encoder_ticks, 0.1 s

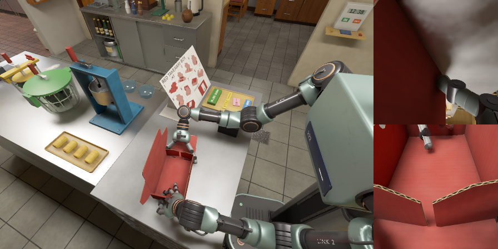R joints 34 2 57 55 -93 -1, 585 -65 24, -3 81 -59, 100 4 0, 126, tips 0 -84 140, 12 85 140, -12 77 145. L joints 11 -6 99 14 -73 -111, 606 135 28, 58 -31 -75, 37 92 -9, 37, tips 0 9 142, 12 -81 145, -12 -9 145. Torso joints 737. Base. Camera 451 344 796, 14 -63 -76, -98 -20 -1
2432,2068,2701,2679,989,2035,126,0,-84,140,12,85,140,-12,77,145,2172,1984,3169,2204,1220,789,37,0,9,142,12,-81,145,-12,-9,145,737,0,0,2048

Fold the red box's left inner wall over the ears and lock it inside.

2432,2068,2700,2679,990,2036,126,0,-86,139,12,86,139,-12,79,144,2172,1970,3171,2173,1216,781,22,0,5,140,12,-83,144,-12,-4,143,737,0,0,2048
